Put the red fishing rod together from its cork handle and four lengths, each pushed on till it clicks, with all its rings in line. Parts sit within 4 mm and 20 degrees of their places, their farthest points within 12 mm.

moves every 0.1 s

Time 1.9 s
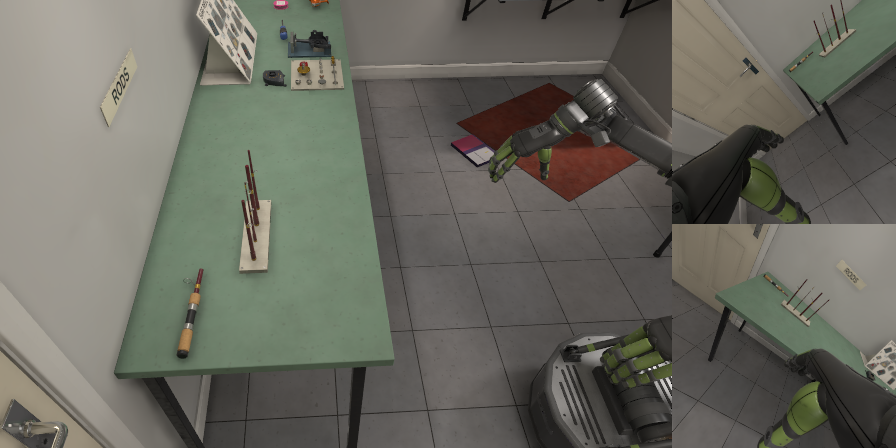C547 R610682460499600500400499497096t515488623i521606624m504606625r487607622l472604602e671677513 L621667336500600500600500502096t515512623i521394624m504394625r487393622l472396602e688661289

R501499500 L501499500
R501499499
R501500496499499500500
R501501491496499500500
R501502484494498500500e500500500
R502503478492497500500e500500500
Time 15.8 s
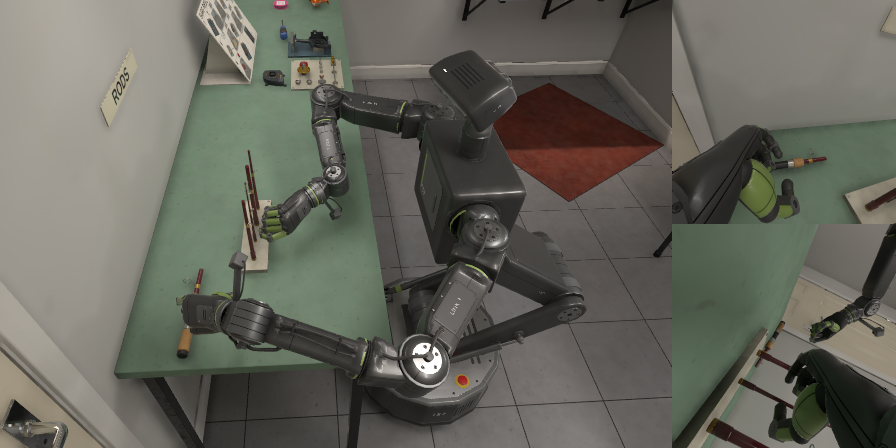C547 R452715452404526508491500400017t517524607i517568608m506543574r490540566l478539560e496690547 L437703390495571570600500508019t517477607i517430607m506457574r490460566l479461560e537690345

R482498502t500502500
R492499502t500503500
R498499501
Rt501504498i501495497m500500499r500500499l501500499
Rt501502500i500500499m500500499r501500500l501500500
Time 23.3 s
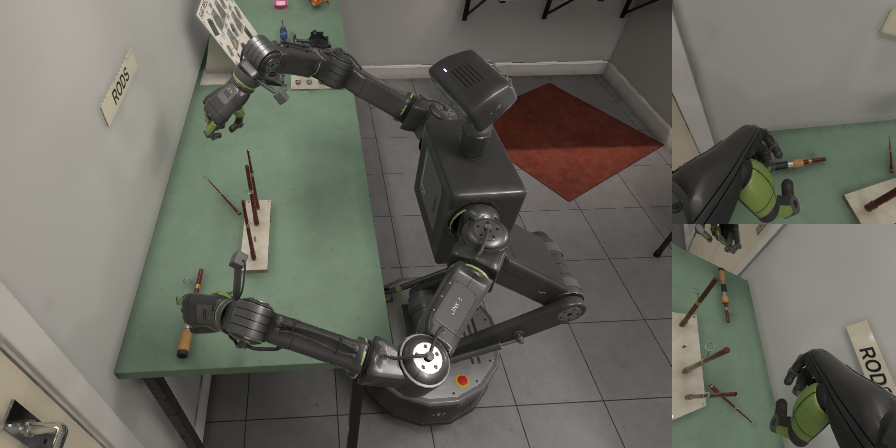C547 R433674489481596521425500434011t517528606i517565608m506543574r490540566l479539560e501663547 L438703391495571570600500508019t517477607i517430607m506457574r490460566l479461560e537690345

R489507507487501487500
R489507507487501487500
R489508508486502487500
R489509508486502488500
R489513508487502488500
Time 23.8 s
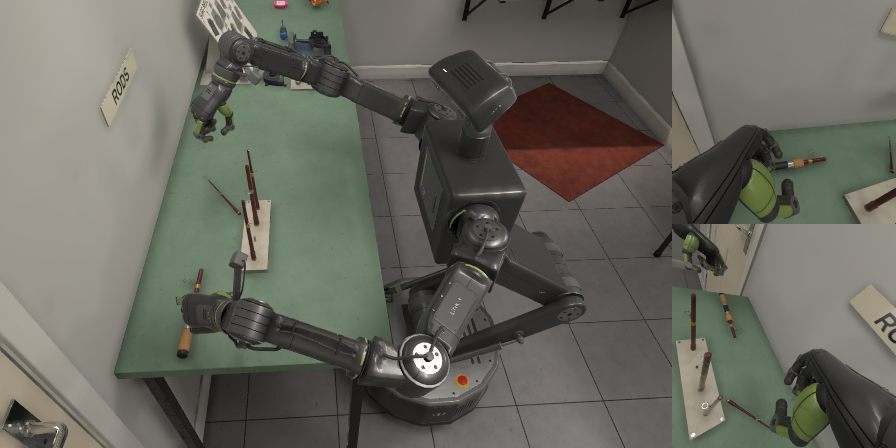C547 R428679491505600496424502436011t517528606i517565608m506543574r490540566l479539560e498667544 L438703391495571570600500508019t517477607i517430607m506457574r490460566l479461560e537690345

R489519508487502488500
R491532507489501489500
R494545506491501491500
R497551504495501495500
R499552502e502530516
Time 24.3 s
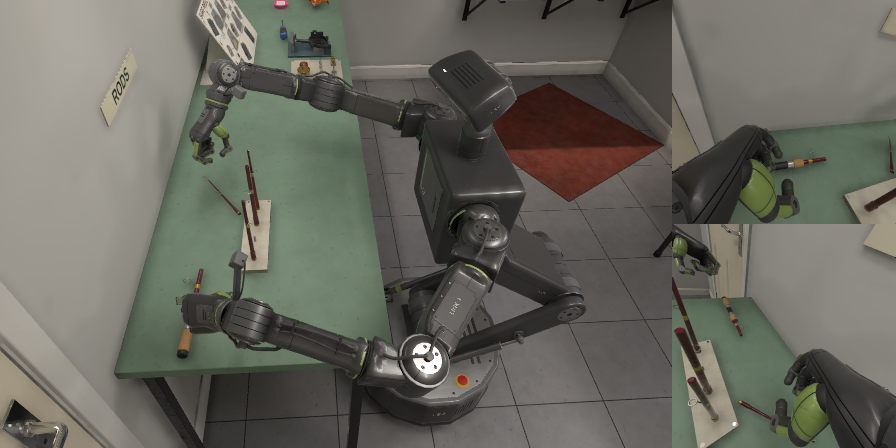C547 R424701493521596481423504437011t517528606i517565608m506543574r490540566l479539560e496680545 L437703391495571570600500508019t517477607i517430607m506457574r490460566l479461560e537690345

R501552501499500500500
R502552501
R502550501
R501546501
R501536501
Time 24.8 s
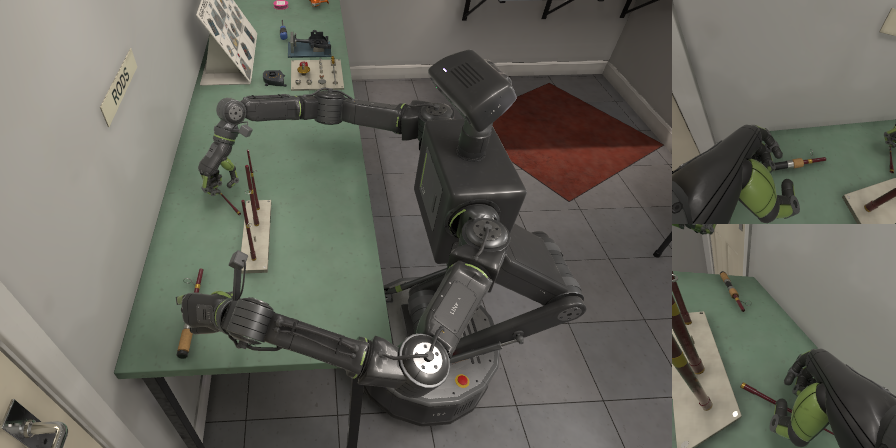C547 R424728493521596480423504437011t517528606i517565608m506543574r490540566l479539560e498696551 L438703391495571570600500508019t517477607i517430607m506457574r490460566l479461560e537690345

R501523501
R501510501
hold
R501499500
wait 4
R499503502500501500500
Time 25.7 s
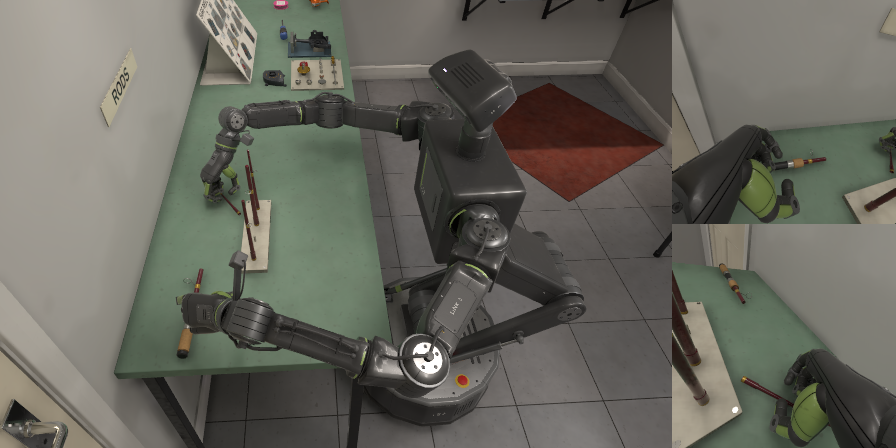C547 R424732493521596480423504437011t517528606i517565608m506543574r490540566l479539560e498699552 L438703391495571570600500508019t517477607i517430607m506457574r490460566l479461560e537690345

R498508504501502501500
R498510504501502501500
R499508502
R501508501
R501507501
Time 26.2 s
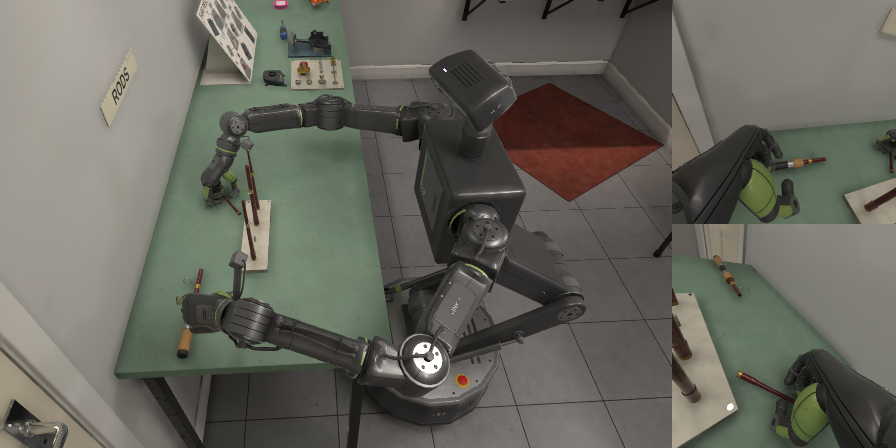C547 R423737494520596481421504438011t517528606i517565608m506543574r490540566l479539560e499701552 L438703391495571570600500508019t517477607i517430607m506457574r490460566l479461560e537690345

R501504501
R501503501
hold
hold
Ri500501502
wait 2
R502501501t500505500i500496501
R503499501
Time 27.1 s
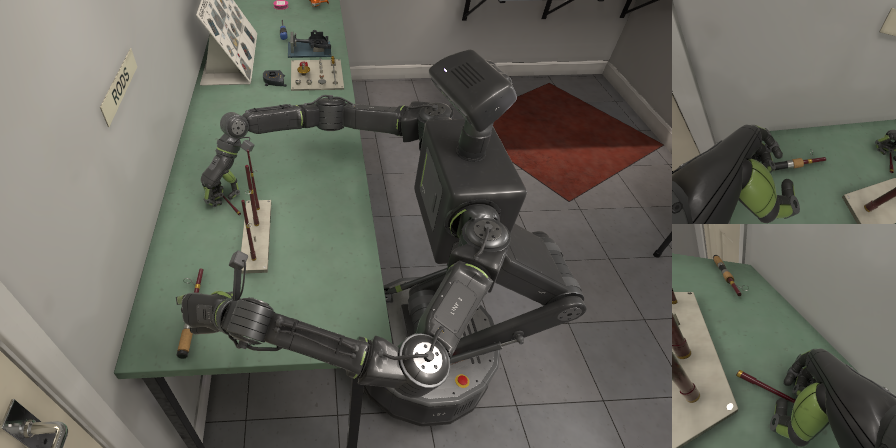C547 R423737494519596480421503438008t517530606i518563607m506543574r490540566l479539560e499702552 L438703391495571570600500508019t517477607i517430607m506457574r490460566l479461560e537690345

hold
Rt500502500i500495500
Rt500502500
Rt500498500i501495500
R501499501t500496500i500495500
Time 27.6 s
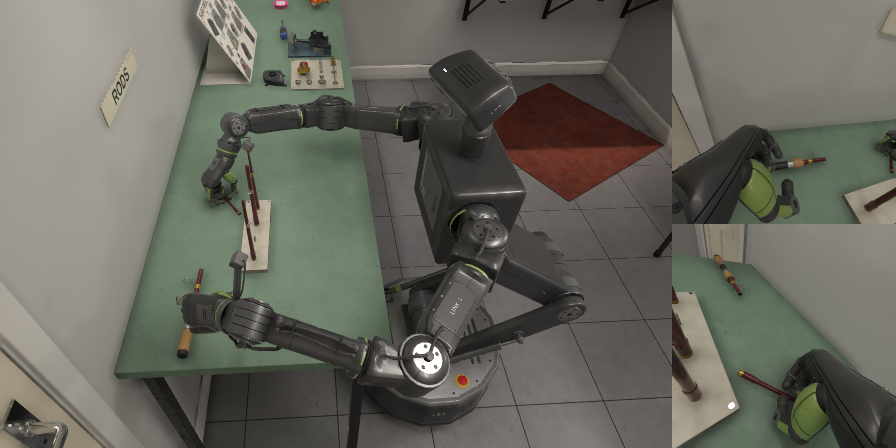C547 R423737494519596481421504438002t517533606i519557607m506543574r490540566l479539560e499702552 L438703391495571570600500508019t517477607i517430607m506457574r490460566l479461560e537690345

Ri500496500
R501499501i500496500
Rt500502500i500499500
R501496501t501507498i501496498m500500498r500501498l500500498
R501492501t501511496i502492495m500500497r500500497
R501488500t501511495i502491494m500500497r500500497l501500497e500491501
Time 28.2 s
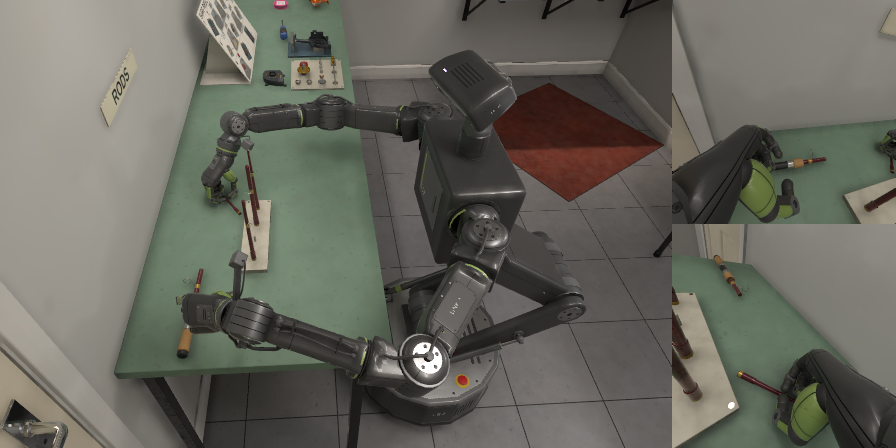C547 R423736494520596481421504438000t518536605i520550606m506543573r490540564l479539558e499701552 L438703391495571570600500508019t517477607i517430607m506457574r490460566l479461560e537690345

R501486500t501508496i501493496m500500497r500500497l501501497
R501483501t500501502i499502503m500500503r500500502l500500502
R501479501t499502503r500500503
R500479501t500503502
R500483500t500504500
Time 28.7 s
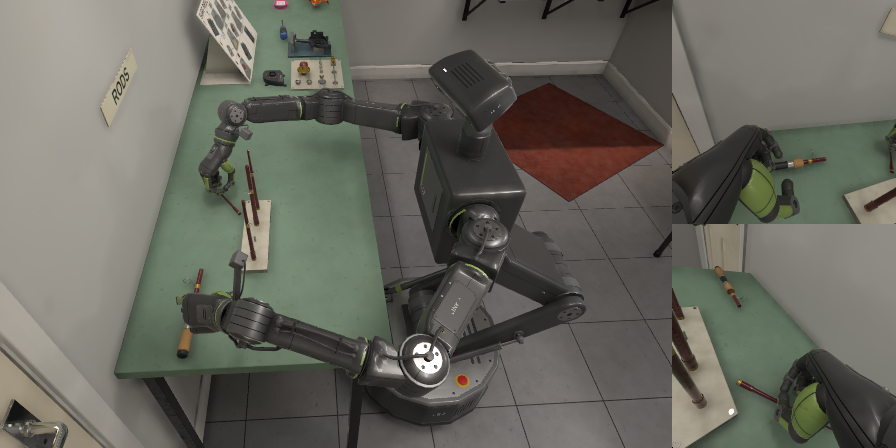C547 R423727494519596481421504438000t517539607i520552608m506543574r490540565l478539559e498696552 L438703391495571570600500508019t517477607i517430607m506457574r490460566l479461560e537690345

R501491500t500502498i500497498
Rt500502498m500500497r500501498l501500498
Rr500500497
R501499501m500500497r500500497l501500497
Rm500500497r500500497
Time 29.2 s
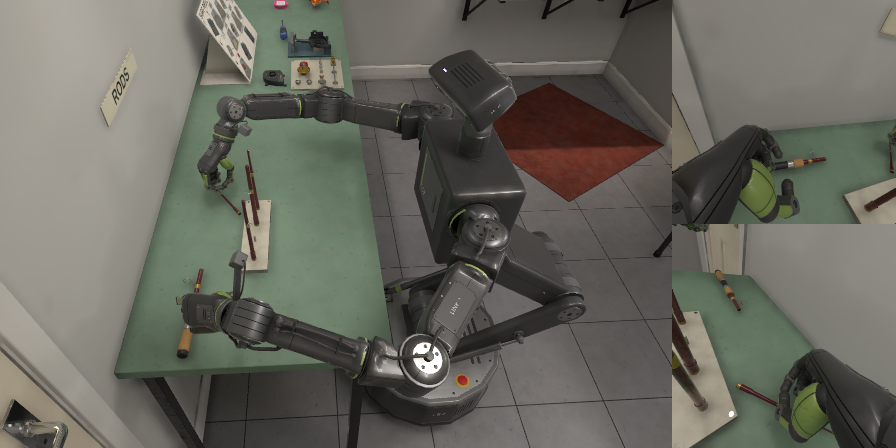C547 R423725494520596481421504438000t517540606i519551607m506543572r490540563l479539557e498695552 L438703391495571570600500508019t517477607i517430607m506457574r490460566l479461560e537690345

Rr500501498l500501498
Rm500501498r500501498
hold
R501500501t500501499i500498499m500500499
R502504499501500501500t501499500i500502500m500500501r500500501l500500501
R504508497501500502500t500494500i499508500m500500502r500500502l500500502
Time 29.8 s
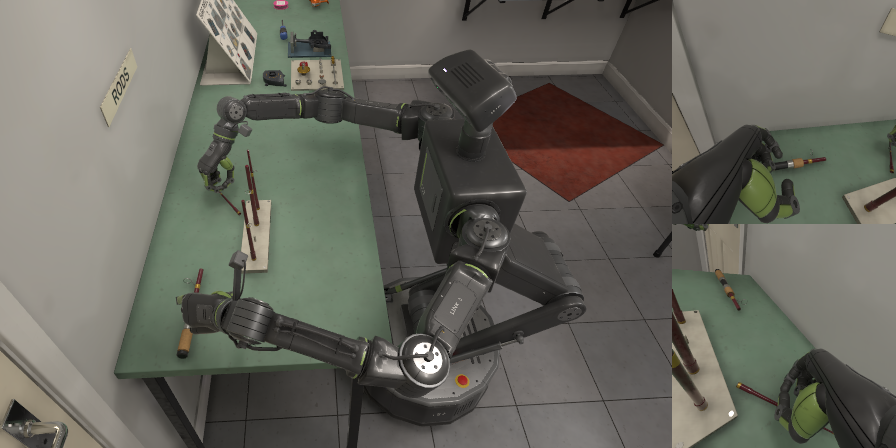C547 R423726494519596481421504438000t517539606i519551607m506544569r490541561l479540555e498695552 L438703391495571570600500508019t517477607i517430607m506457574r490460566l479461560e537690345

R504510496501500503500t500491502i498512501
R504510497501500503500t500492501i498511501m500500502r500500502l500500502
R504510497502500503500t500496500m500500502r500500502l500500502
R504510496502500503500m500500502
R503510496501500503500m500500502r500500502
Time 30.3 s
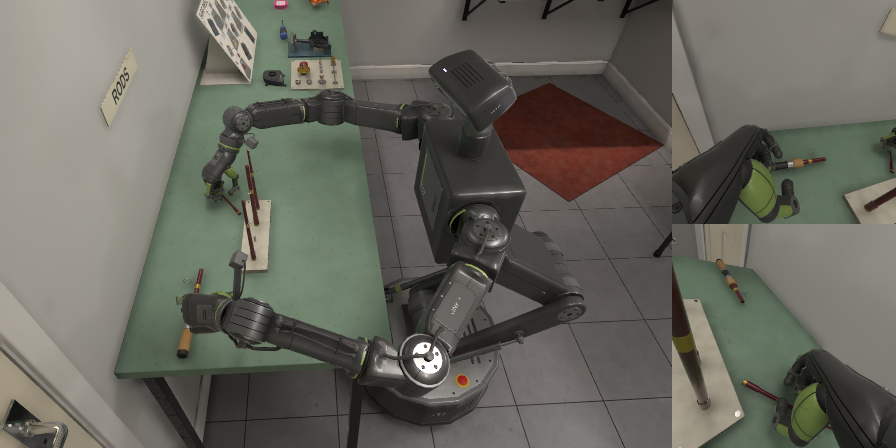C547 R425732491514598484421501439009t517531607i517564608m506544572r490541564l478540558e499698554 L438703391495571570600500508019t517477607i517430607m506457574r490460566l479461560e537690345

R503510497501500502500l500499501
R502508499m500500502r500499501
R501507500
R501507501500500501500l501500500
R501507501
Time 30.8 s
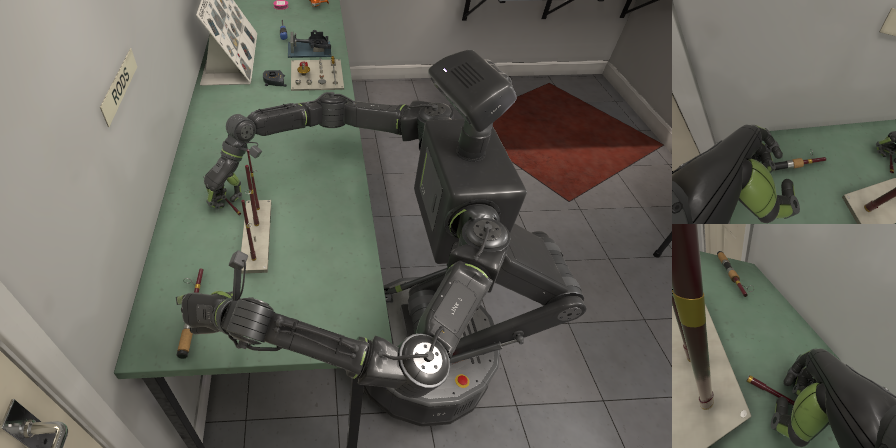C547 R425737490512598485421500438009t517530606i517565608m507544574r490540566l478539559e500701555 L438703391495571570600500508019t517477607i517430607m506457574r490460566l479461560e537690345

R501504501
hold
hold
Ri500499500
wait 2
R502500502
R503499502
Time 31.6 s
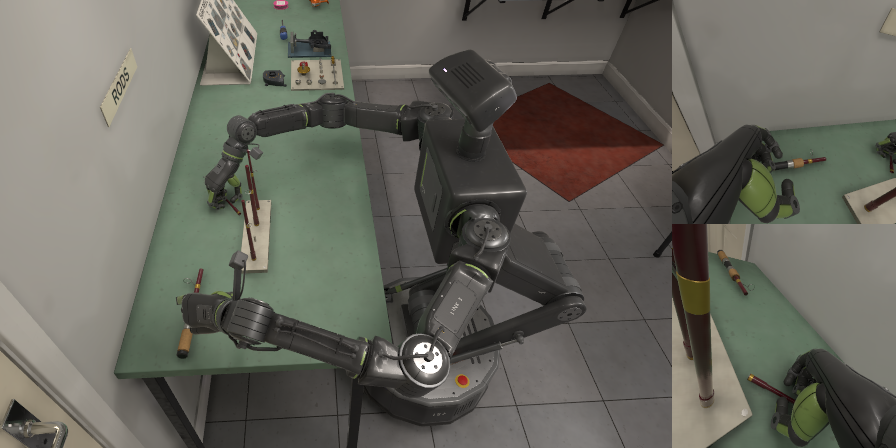C547 R425738491511598485421500439008t517531606i518564608m507544574r490540566l479539559e500702555 L438703390495571570600500508019t517477607i517430607m506457574r490460566l479461560e537690345

R503499502
R503499502i500499500
R502500502
R501501501
R501502501t500504500i500495500
Ri501495500
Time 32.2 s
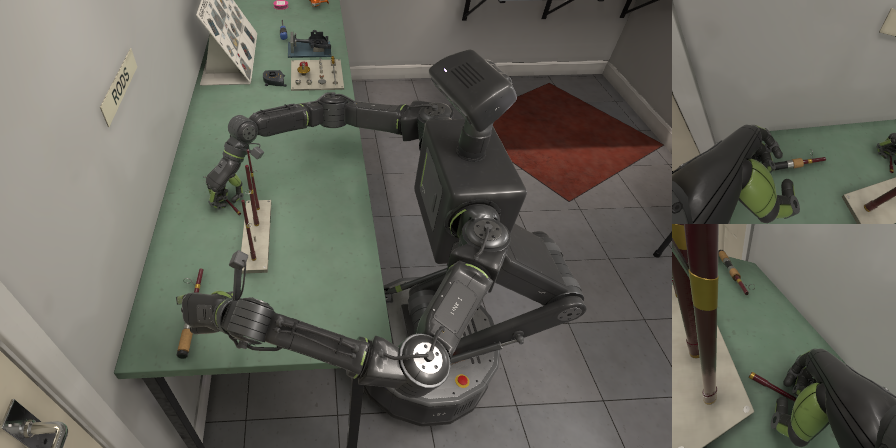C547 R426738491511598485421500439007t517531606i518562608m507544574r490540566l479539559e501702556 L438703391495571570600500508019t517477607i517430607m506457574r490460566l479461560e537690345

Ri501495500
Rt500503500i501495500
Ri500495500
hold
Rt500502500i500496500
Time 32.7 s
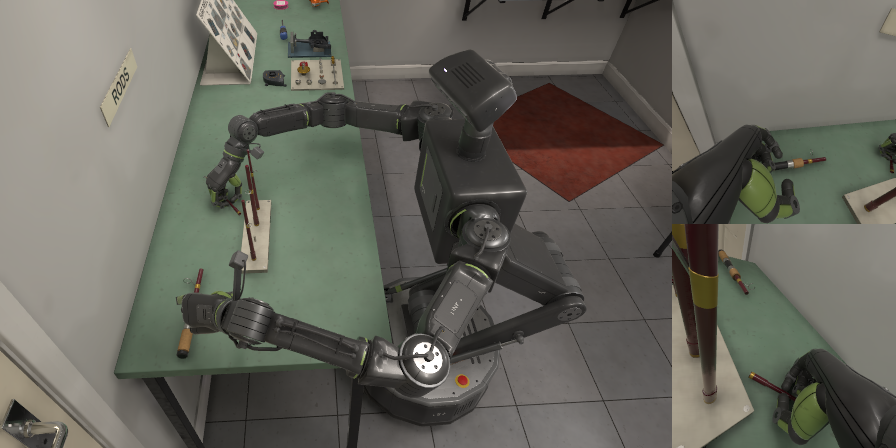C547 R426738491511598485421500439000t518536606i519555607m507544575r490540566l479539559e501702556 L438703391495571570600500508019t517477607i517430607m506457574r490460566l479461560e537690345

Rt500498500i500500501
Rt500500499i500498499m500500499
Rt500502499m500500497r500500497l500500497
hold
Rt500503499i500497499m500500497r500500497
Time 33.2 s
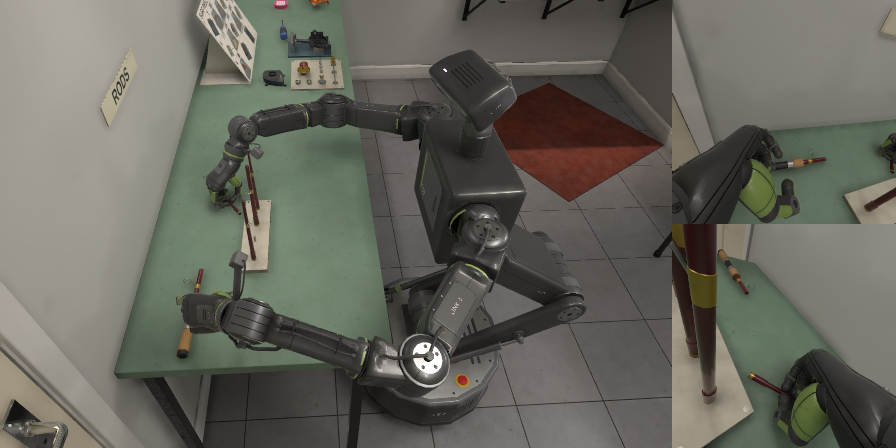C547 R426738491511598485421500439000t518536605i519554607m507544572r490540563l479539557e501702556 L438703391495571570600500508019t517477607i517430607m506457574r490460566l479461560e537690345

Rm500500497r500500497l500500498
Rm500500497l500500498
Rm500500497r500501498l500501498
R501500501
R501498501m500500497r499501498l500501498
R501496501
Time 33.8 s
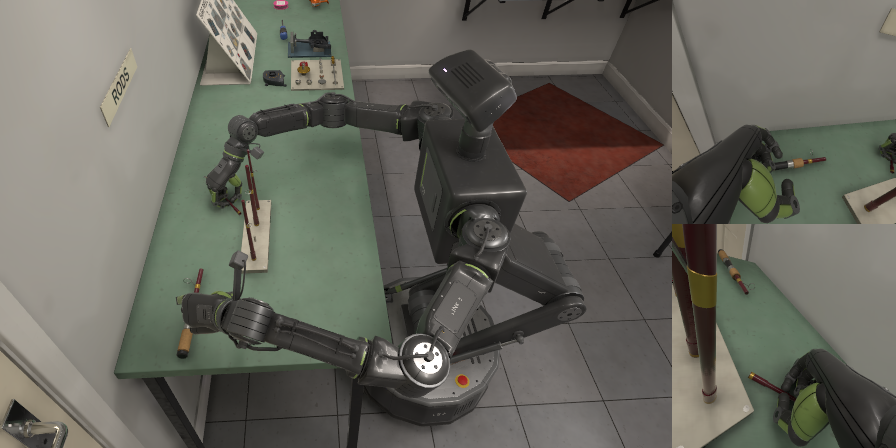C547 R426738491511598485421500439000t518536605i519553607m507544567r490541560l479541554e501702556 L438703391495571570600500508019t517477607i517430607m506457574r490460566l479461560e537690345

R501493500
R501490500
R501489500r500501499
R501489500t500501500i500498499r500501500
R501489500m500500501r500501501l501500501
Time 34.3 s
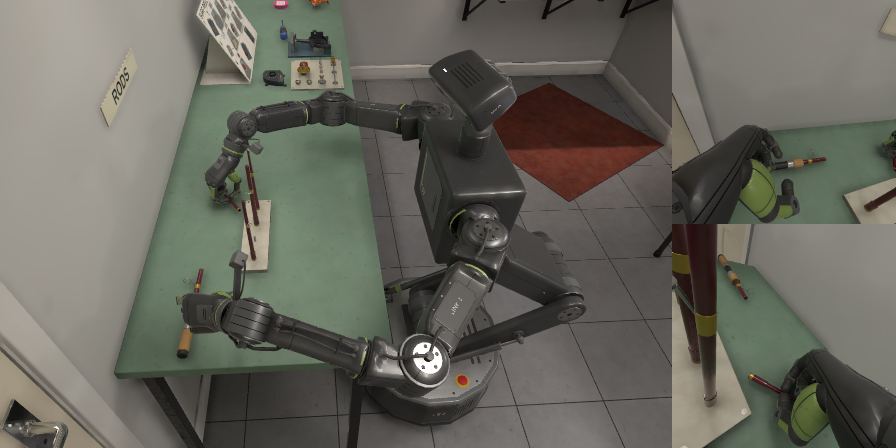C547 R426734491511598485421500439000t518536605i519553607m507544566r490542558l478541553e500700556 L438703391495571570600500508019t517477607i517430607m506457574r490460566l479461560e537690345

R501489501m500500502r500500502
R501489501t500502500
R501488501e499491500
R501489501
R500491501
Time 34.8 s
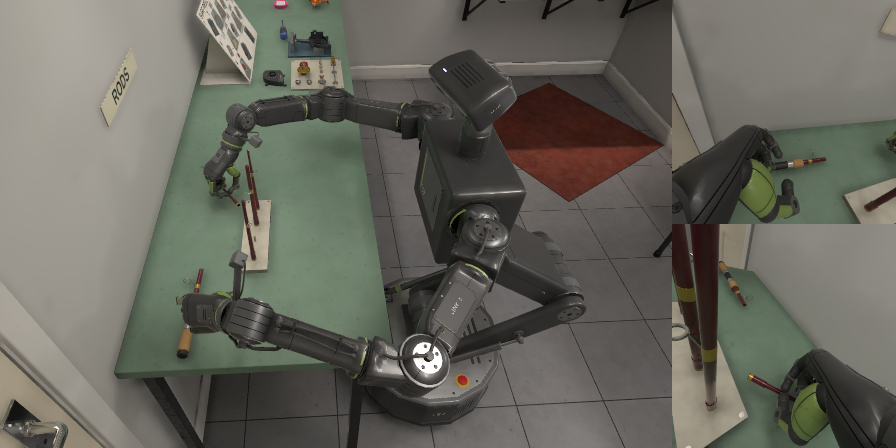C547 R426728491511598485421500439000t517537606i519553608m507544568r490542560l479541554e500696556 L438703391495571570600500508019t517477607i517430607m506457574r490460566l479461560e537690345

hold
hold
R501499501
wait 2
R501485502500500501500
R501471503500499502500
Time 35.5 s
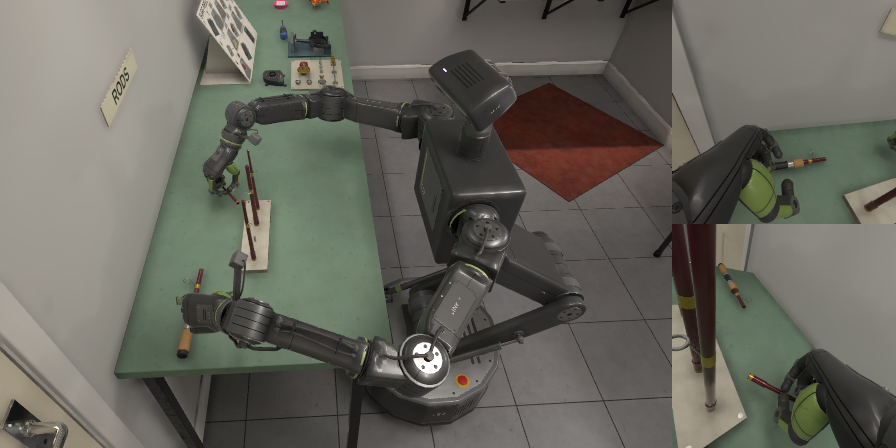C547 R426725491511598485421500438000t517537606i519553608m507544568r490542560l479541554e500695556 L437703391495571570600500508019t517477607i517430607m506457574r490460566l479461560e537690345

R501460504500498503500
R501457504501498503500
R502453504501497505500
R503453504502495507500
R505458504502492511500
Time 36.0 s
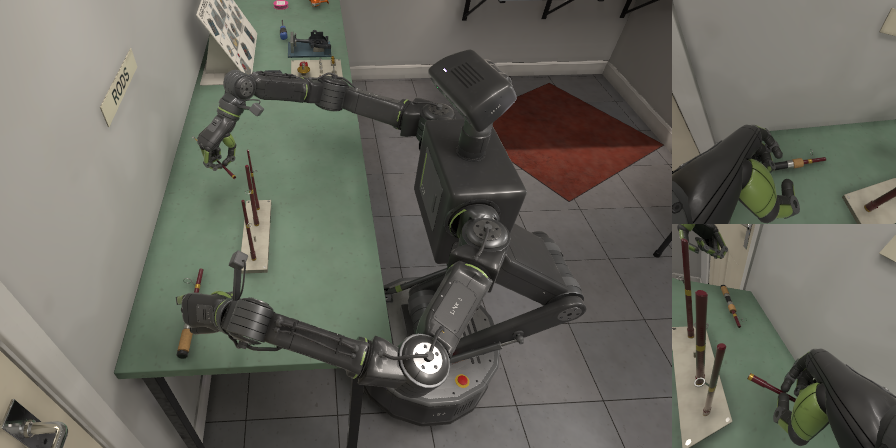C547 R426702493504599488425494434000t517537606i519553608m507544568r490542560l479541554e499685555 L438703391495571570600500508019t517477607i517430607m506457574r490460566l479461560e537690345

R506464503502490514500e505485508
R507471503503490515500e507490511
R507475502503490516500
R507478501503490516500
R507478501503490515500
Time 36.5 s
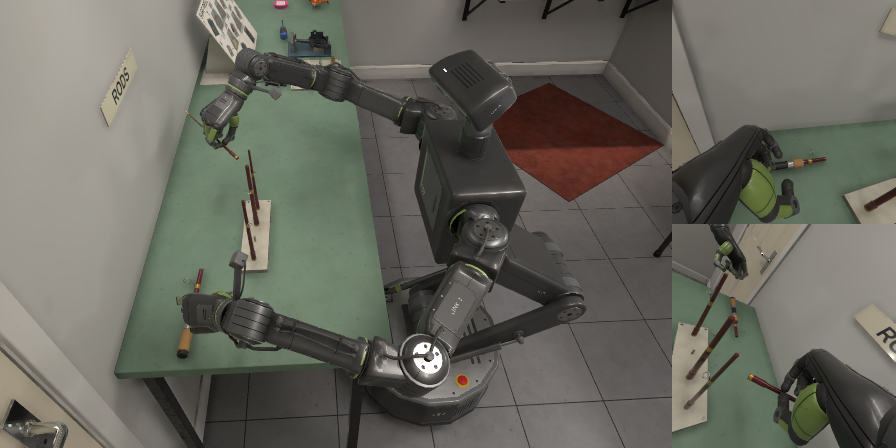C547 R428687494477597492442480421000t517537606i519553608m507544568r490542560l479541554e502681560 L438703391495571570600500508019t517477607i517430607m506457574r490460566l479461560e537690345

R507478502502490515500
R507478502502490515500
R507478503503490515500
R507478502503489515500
R507478502503489515500
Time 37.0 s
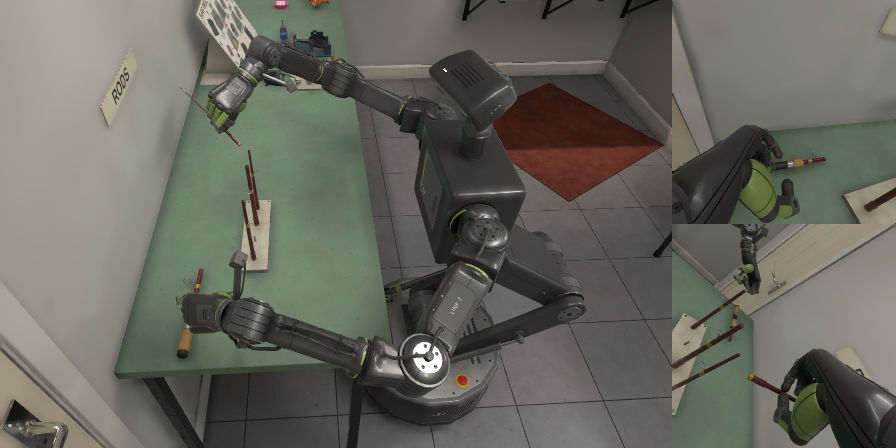C547 R431675495453588490466471411000t517537606i519553608m507544568r490542560l479541554e505681565 L438703391495571570600500508019t517477607i517430607m506457574r490460566l479461560e537690345

R507480502503490515500
R508482501502490516500
R508484500502490516500
R508488499503490515500
R509492496503490515500
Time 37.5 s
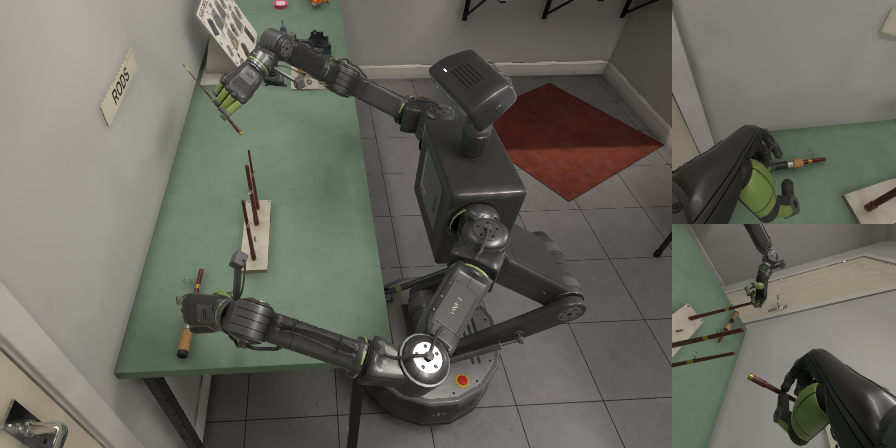C547 R434665495432571483492470405000t517537606i519553608m507544568r490542560l479541554e507682568 L438703391495571570600500508019t517477607i517430607m506457574r490460566l479461560e537690345

R510497495503490515500e506508509
R511498494503490515500
R511499494503490515500
R510500494503489515500
R510499494502489515500
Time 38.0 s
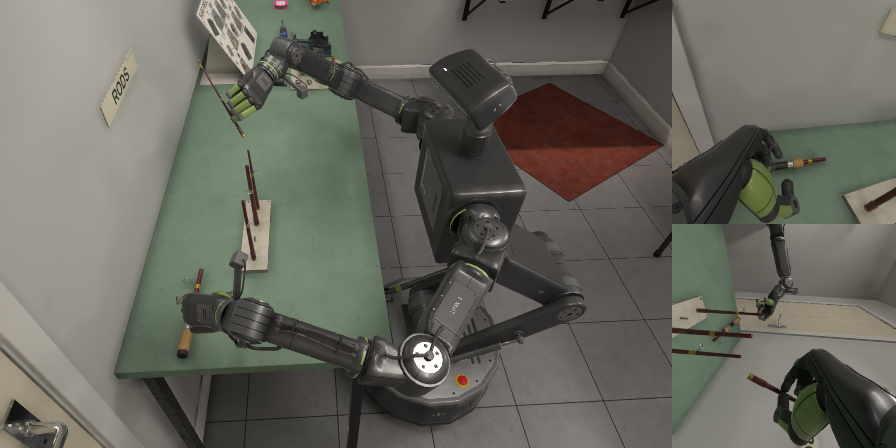C547 R438664491418551473518478404000t517537606i519553608m507544568r490542560l479541554e510688572 L438703391495571570600500507019t517477607i517430607m506457574r490460566l479461560e537690345

R510499494502490515500
R510499494503490516500
R509499494503490515500
R509499494503490515500
R509499494502490514500
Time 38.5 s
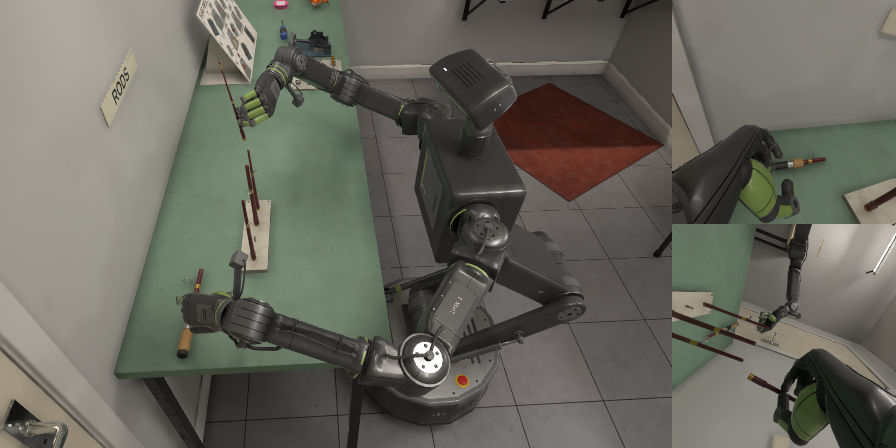C547 R443663487413529459540491409000t517537606i519553608m507544568r490542560l479541554e511694573 L438703391495571570600500508019t517477607i517430607m506457574r490460566l479461560e537690345

R507499495502492511500
R505499497502495508500
hold
R502499500500499501500
hold
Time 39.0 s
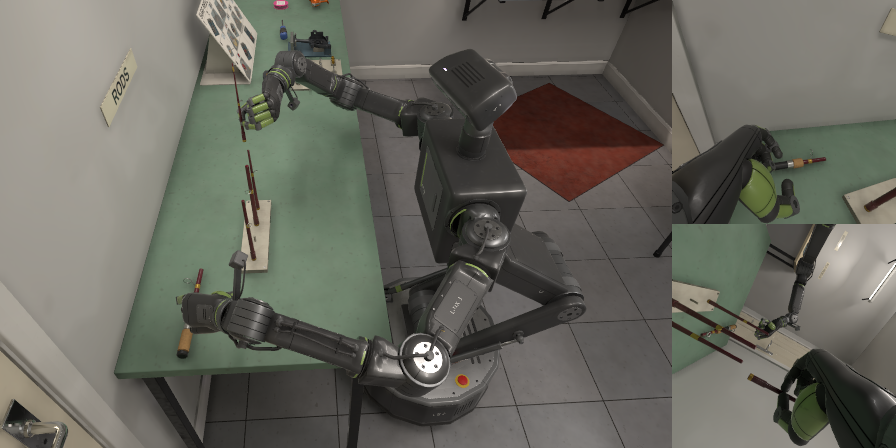C547 R445663485414519452549499413000t517537606i519553608m507544568r490542560l479541554e511697573 L438703391495571570600500508019t517477607i517430607m506457574r490460566l479461560e537690345

hold
hold
R504504496t501502499i500498499l500499501
R507509493
R506510494
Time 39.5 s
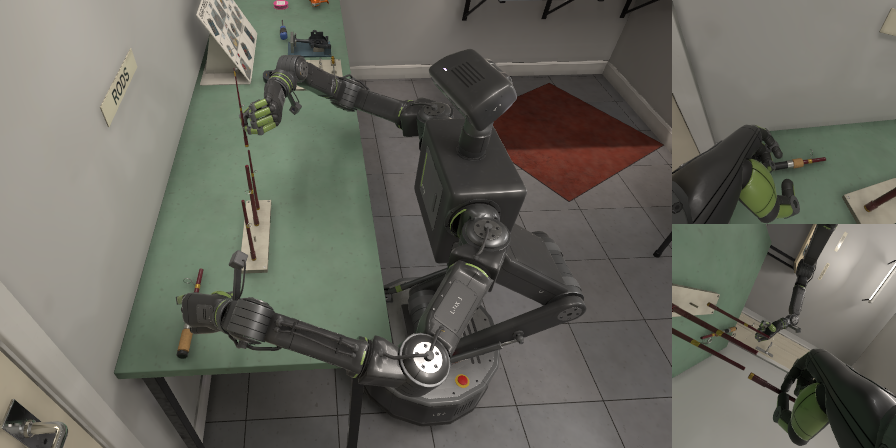C547 R446665482414519452549499413000t518537606i519553608m507544568r490541560l478540555e511698573 L438703391495571570600500508019t517477607i517430607m506457574r490460566l479461560e537690345

R503509497500500499500
R502509499e502501502
R501509500
R501509501
R501509501
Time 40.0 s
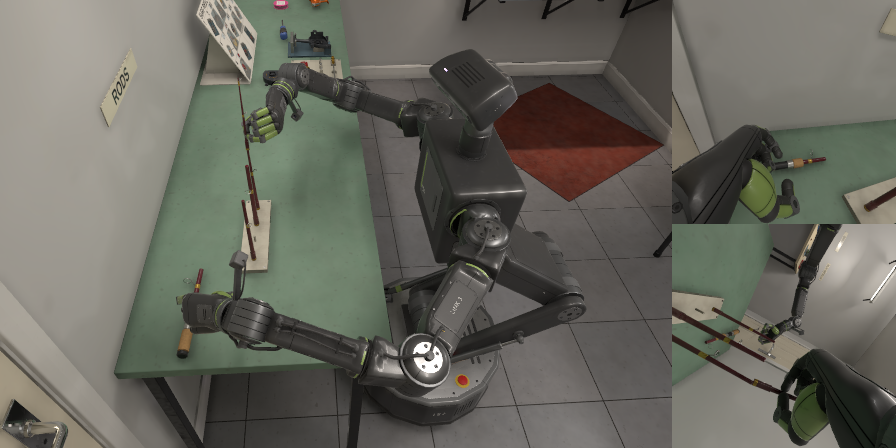C547 R446670482415520452549498413000t518536606i519554608m507544568r490541560l478540555e513700574 L438703391495571570600500508019t517477607i517430607m506457574r490460566l479461560e537690345

R501506501t501503499i501496498r500500499l500501499
Rt501504499m500500499
Rt501503499m500500498r500501498l500501498
Ri500497499l501500499
Rt500502499m499500500r499500500l501500500
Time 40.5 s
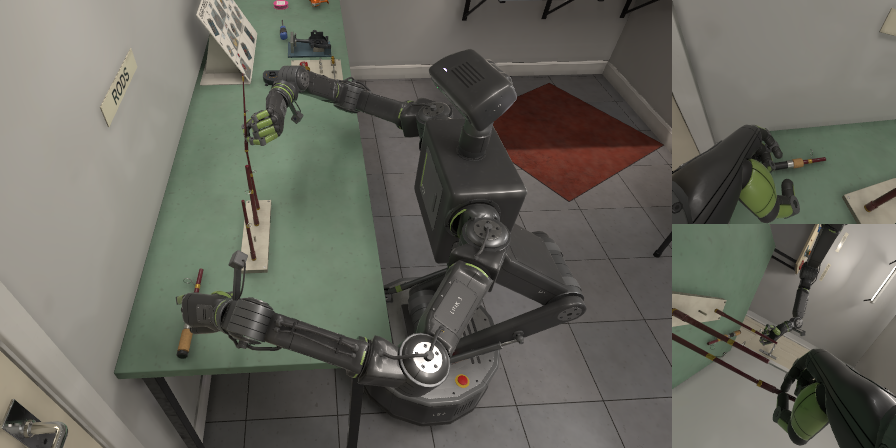C547 R446672482415520452549498413000t518536606i519553608m507544566r490542558l478541553e513701574 L438703391495571570600500508019t517477607i517430607m506457574r490460566l479461560e537690345

Rr500499501
Rm500500502l500500501
Rr500500501
hold
R500498500502500498500
R500498501503501496500
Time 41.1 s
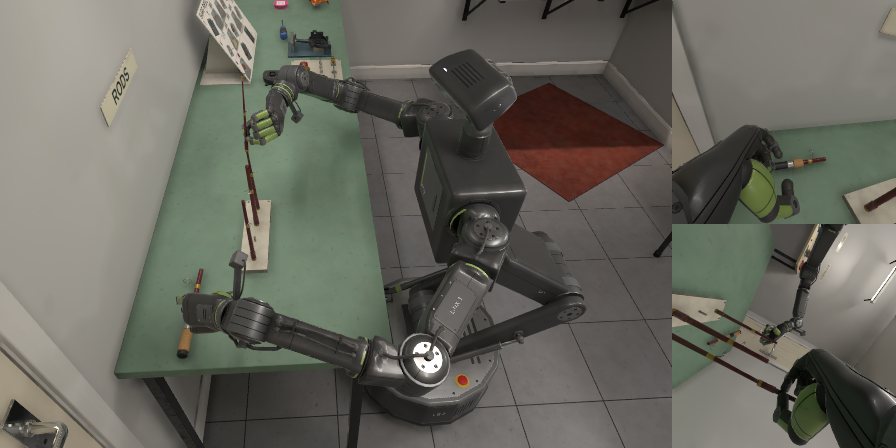C547 R446672482415522452549499413000t518536606i519553608m507544568r490542560l478541554e513700574 L438703391495571570600500508019t517477607i517430607m506457574r490460566l479461560e537690345

R501498500504501495500
R501499500504500494500
hold
R501500501
R501501501
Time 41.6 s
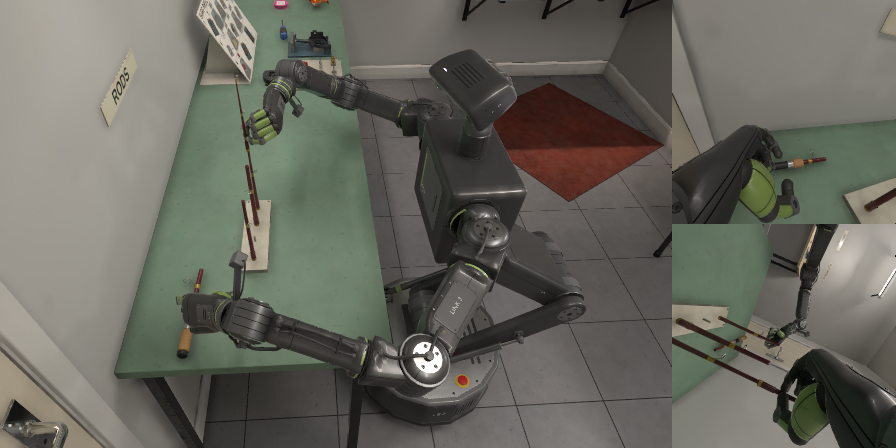C547 R446672482417530454548500412000t518536606i519553608m507544568r490542560l478541554e511697573 L438703391495571570600500508019t517477607i517430607m506457574r490460566l479461560e537690345

R501501501
R501502501
R501502501
R501501501
hold
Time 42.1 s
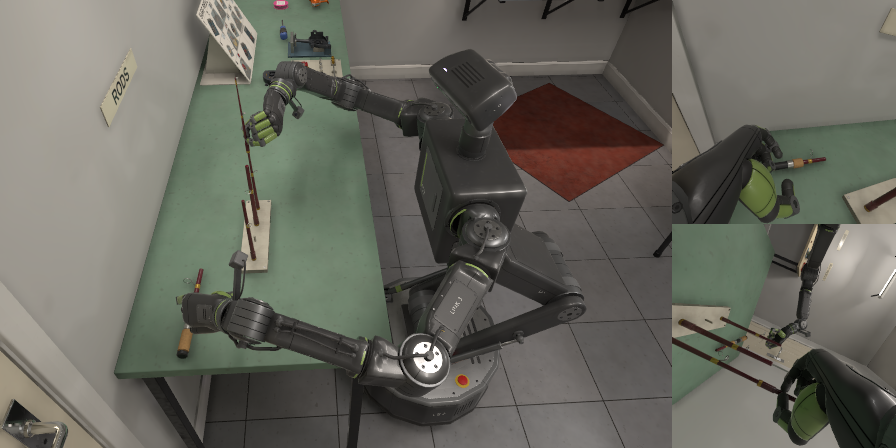C547 R446673482416530454548499412000t518536606i519553608m507544568r490542560l478541554e512698573 L438703391495571570600500508019t517477607i517430607m506457574r490460566l479461560e537690345

hold
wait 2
R502501500
R502504500499500500500
R502505501
R501505501i501497498
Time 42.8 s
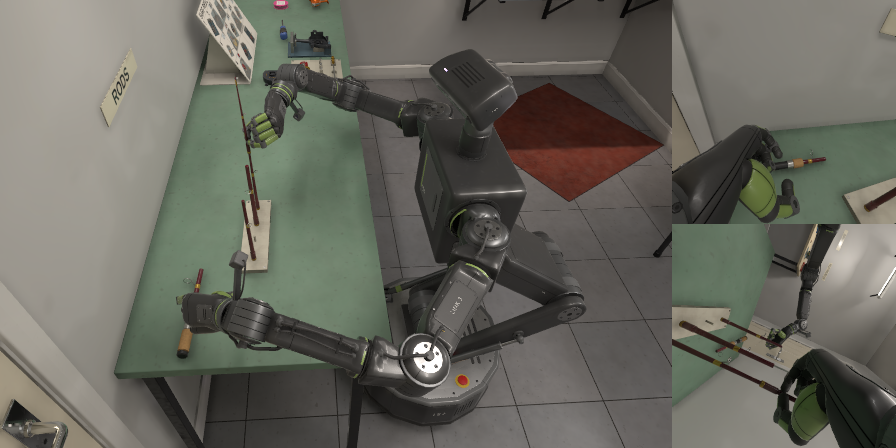C547 R447675482416529454548499412000t517536606i519553608m507544568r490542560l478541554e512699574 L438703391495571570600500508019t517477607i517430607m506457574r490460566l479461560e537690345

R501505500t501503499
R501505500t501504498m500500499r500500499
Ri500496497m500500498l501500499
Rm500500497r500501498l501500498
R500502501t502505498i501495497r500501498l500501498
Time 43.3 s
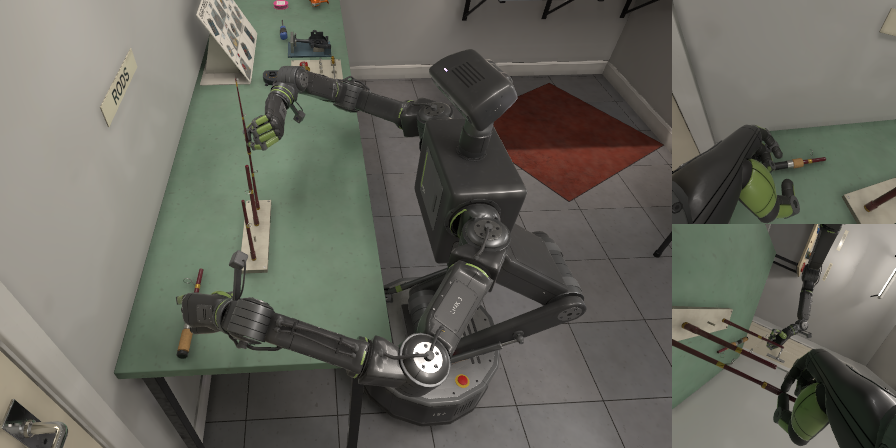C547 R447676482416529454548499412000t517536606i519553608m507544565r490542558l479541553e513700574 L438703391495571570600500508019t517477607i517430607m506457574r490460566l479461560e537690345

Rm500501498r500501498
Rm500501498r500501498l500501499
hold
hold
Rt501502499i501497499
Rt499500500i500499500m500500501r500500501
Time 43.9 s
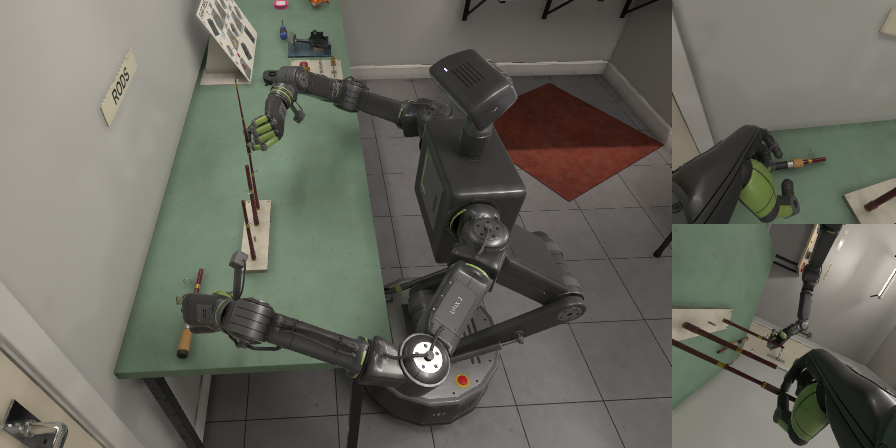C547 R447676482416529454548499412000t518536606i519553608m507545563r490543556l478542551e513700574 L438703391495571570600500508019t517477607i517430607m506457574r490460566l479461560e537690345

Rt500498500i500502500
Rt500495501i499505500
Rt500491500i498512499m500499503r500499502l500499501
Rt500495500i498512499m500499505r500498504l501498505
Ri499506500m500499507r500500504l500499504
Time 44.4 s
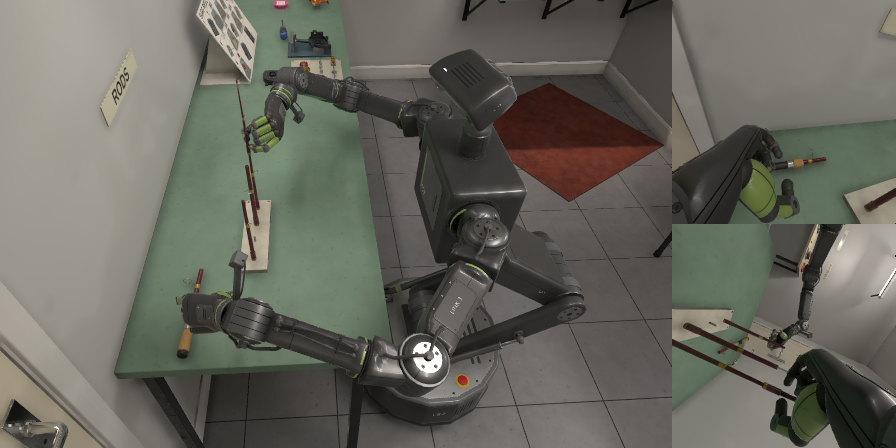C547 R447677482417530454548499412011t517529606i518565607m507544568r490541560l478540554e513700574 L438703391495571570600500508019t517477607i517430607m506457574r490460566l479461560e537690345

Rt500501500m500500506r500499505l500499502
Rm499500505r500499505l501498503
Ri500499500
hold
Rm500500501l500500501
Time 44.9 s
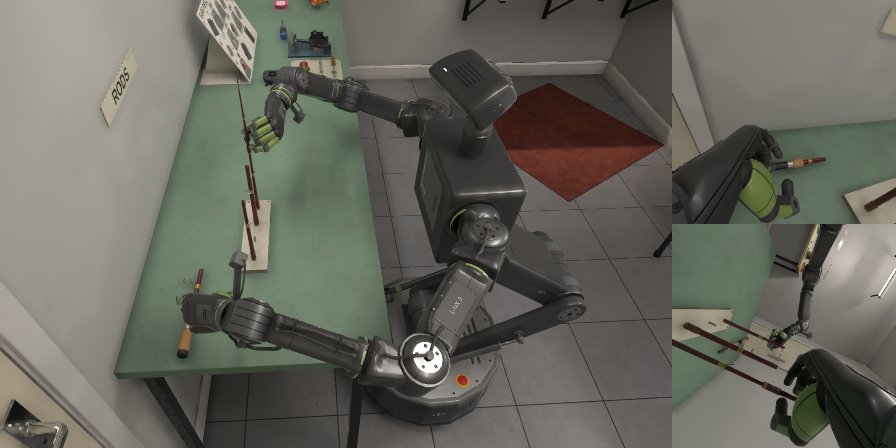C547 R447677482416529454548499412009t517530606i517565608m506544574r490541566l479538558e513700574 L438703391495571570600500508019t517477607i517430607m506457574r490460566l479461560e537690345

Rl500501501
hold
R501494500500502501500l500501501
R501487500500505502500
R502482500500507502500
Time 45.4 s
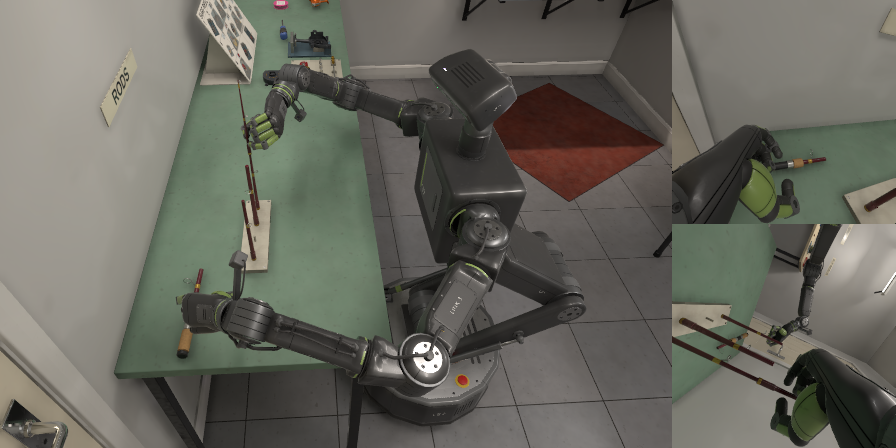C547 R447673482414528458544500410009t517530606i517565608m506543574r490541566l479539559e513699574 L438703391495571570600500508019t517477607i517430607m506457574r490460566l479461560e537690345

R502481500499508502500
R501484500499508502500
R501488500500506502500e499489500
R501493500e500492501
hold
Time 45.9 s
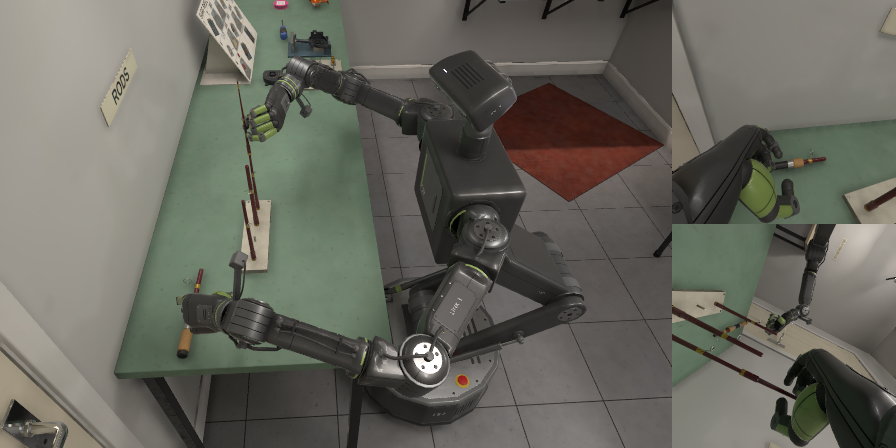C547 R447667482409526466535500406009t517530606i517565608m506543574r490541566l479539559e512693574 L438703391495571570600500508019t517477607i517430607m506457574r490460566l479461560e537691345

R501498501
R501499501
hold
hold
hold
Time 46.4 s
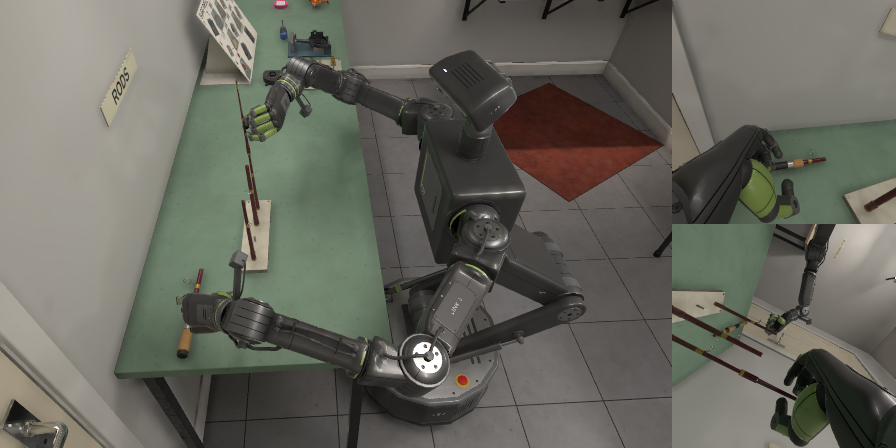C547 R447667482409526466535500406009t517530606i517565608m506543574r490541566l479539559e512693574 L438703391495571570600500508019t517477607i517430607m506457574r490460566l479461560e537690345

hold
hold
hold
hold
hold
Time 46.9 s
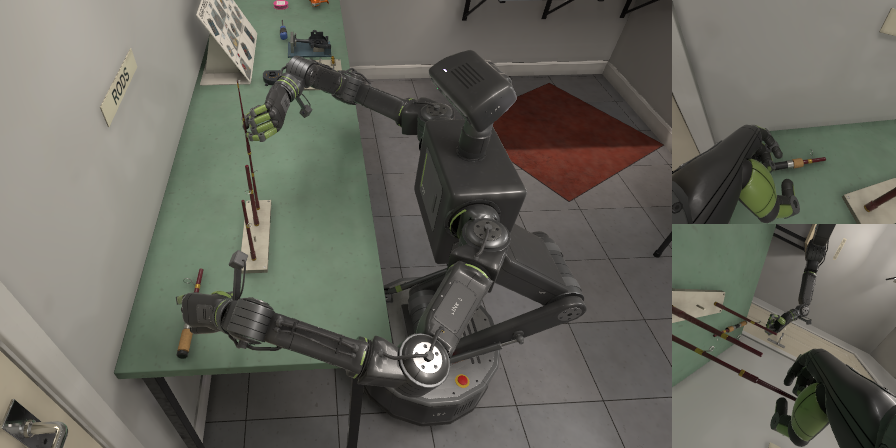C547 R447667482409526466535500406009t517530606i517565608m506543574r490541566l479539559e512693574 L438703391495571570600500508019t517477607i517430607m506457574r490460566l479461560e537690345

hold
hold
R500499500
R499500499501500500500t500505500i501495500
hold
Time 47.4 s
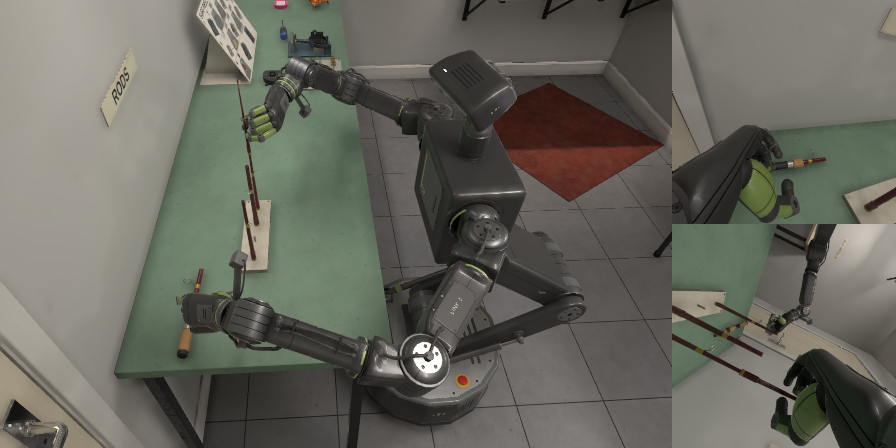C547 R446667482409526467535501406006t517532607i518562608m506543574r490541566l479539559e512693574 L438703391495571570600500508019t517477607i517430607m506457574r490460566l479461560e537690345

Rt500504500i500495500
Ri500495500
Rt500501500i500495500
Rt500501500i501494500
Rt500502500i501494500
